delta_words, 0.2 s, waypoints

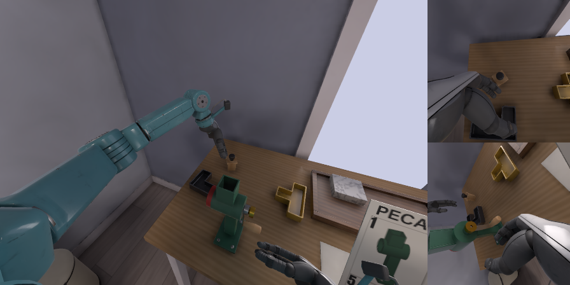R 109 415 158, -91 0 42, 26 79 56, 42, tips 15 18 124, 21 75 125, 4 75 125. L 38 395 477, 36 74 -57, -7 -59 -81, 70, tips 15 -4 125, 22 -90 126, 4 -89 125. Base. Head 27 36. Camera 543, 0 58 81, 100 0 0

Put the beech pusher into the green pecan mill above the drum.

R right 0t500499500i500499501m500500500 L right 9 down 4 away 17 tipaway 7 cw 6 tipright 1 open 1t500500500i500499500m500500500 B500500500
